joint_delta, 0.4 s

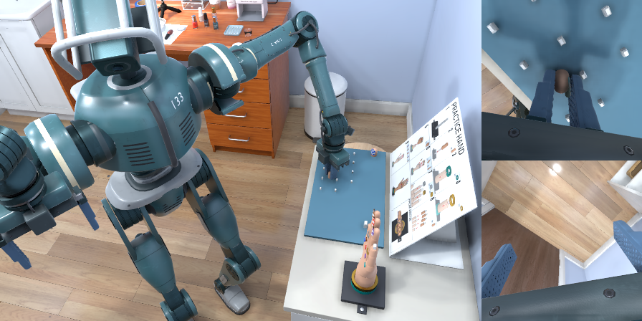R joints -6 125 39 117 -45 98 -136, 306 -282 490, 0 0 -100, 0 100 0, 110. L joints 76 100 -125 111 -109 44 101, 210 491 31, 0 0 -100, 99 -12 0, 16. Torso joints 405. Base. Camera 837 -217 1036, -61 36 -70, 59 80 -10

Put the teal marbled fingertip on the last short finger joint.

L509552599566528611384494 B500500500
